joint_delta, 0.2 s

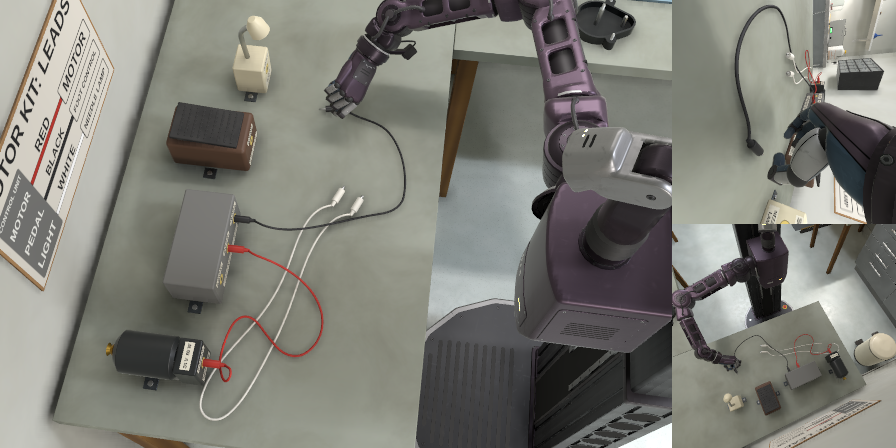R joints 79 86 -100 89 -32 42 43, 468 -387 863, 65 0 -76, 0 100 0, 13, tips 14 21 90, 14 57 91, 5 36 62, -8 34 55, -18 33 50. Torso joints 609. Base. Camera 312 412 2079, 8 -41 -91, -99 -15 -3

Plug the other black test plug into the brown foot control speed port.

R501477477454542541429501t500500499i500500500m500500500r500500499l500500500 T503
